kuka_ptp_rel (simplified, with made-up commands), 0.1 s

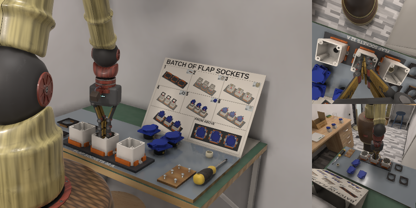R joints -26 25 35 88 0 32 5, 531 251 64, 0 0 -100, -37 93 0, 0. Torso joints 280. Camera -309 -507 559, 79 53 -31, 57 -82 5

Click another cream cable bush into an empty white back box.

PTP_REL {A1 0.03, A2 -1.29, A3 -0.41, A4 0.67, A5 0.03, A6 0.98, A7 -0.06}
